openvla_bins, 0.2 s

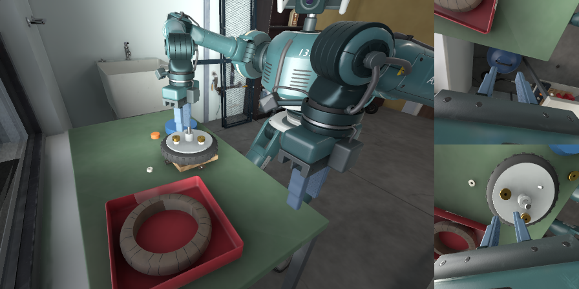R -98 -58 624, -4 86 52, 43 -45 78, 27. L 139 79 340, -2 86 51, 82 -28 50, 36. Base. Camera 412, 3 -86 -52

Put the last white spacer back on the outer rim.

96 146 121 132 65 89 62 128 128 128 128 128 128 84 128 128 128
